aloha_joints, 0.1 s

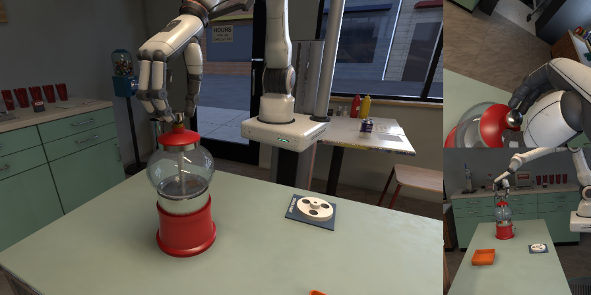R joints -10 11 96 -22 43 7, 698 105 330, 0 1 -100, 100 -3 0, 38, tips 21 36 176, 33 96 178, 9 96 178, -14 57 94, -30 56 85. Torso joints 589. Base. Camera 1019 505 450, -70 -61 -38, -65 76 -1
[-0.167, 0.198, 1.678, -0.377, 0.742, 0.123, 0.28, 0.021, 0.036, 0.176, 0.033, 0.096, 0.178, 0.009, 0.096, 0.178, -0.014, 0.057, 0.094, -0.030, 0.056, 0.085, 0.589, 0.000, 0.000, 0.000]

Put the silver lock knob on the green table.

[-0.234, 0.217, 1.653, -0.673, 0.862, 0.533, 0.28, 0.021, 0.036, 0.176, 0.033, 0.096, 0.177, 0.009, 0.096, 0.178, -0.014, 0.057, 0.094, -0.030, 0.056, 0.084, 0.589, 0.000, 0.000, 0.000]
